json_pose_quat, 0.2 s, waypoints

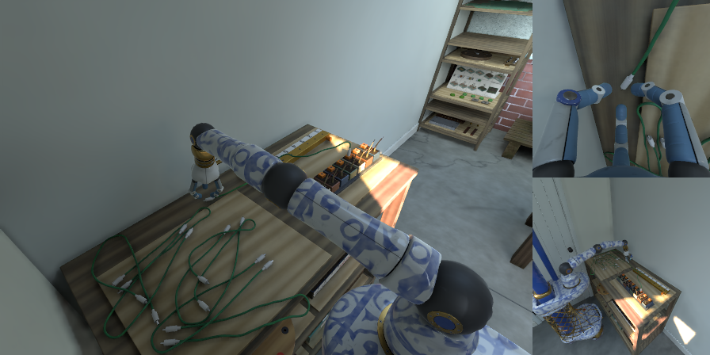R 773 12 888, 24 -1 -97, -82 53 -21, 33, tips 0 -24 146, 21 12 146, -21 12 147. Base. Camera 95 378 1537, 56 -54 -63, -71 -70 -3
{"arm": {"position": [0.773, 0.012, 0.888], "rotation": [0.104, -0.481, 0.868, -0.061], "gripper": 0.033, "thumb": [0.000, -0.024, 0.146], "index": [0.021, 0.012, 0.146], "middle": [-0.021, 0.012, 0.147]}, "base": [0.000, 0.000, 0.000]}

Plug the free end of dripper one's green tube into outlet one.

{"arm": {"position": [0.774, 0.011, 0.887], "middle": [-0.021, 0.012, 0.146]}}
